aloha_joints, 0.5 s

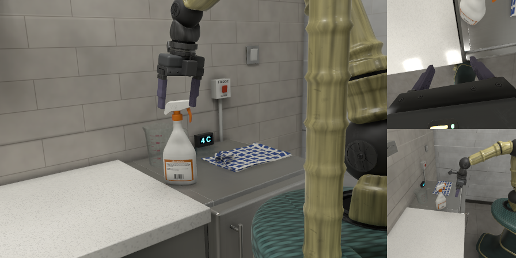R joints -32 16 5 100 2 54 6, 441 288 286, 11 15 -98, 49 -87 -7, 85. Torso joints 682. Camera -432 353 401, 97 -11 -21, -13 -99 -5
[-0.550, 0.274, 0.090, 1.745, 0.034, 0.944, 0.107, 0.78, 0.682]

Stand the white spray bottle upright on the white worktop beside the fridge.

[-0.351, 0.316, 0.164, 1.626, 0.140, 0.944, -0.427, 0.69, 0.682]
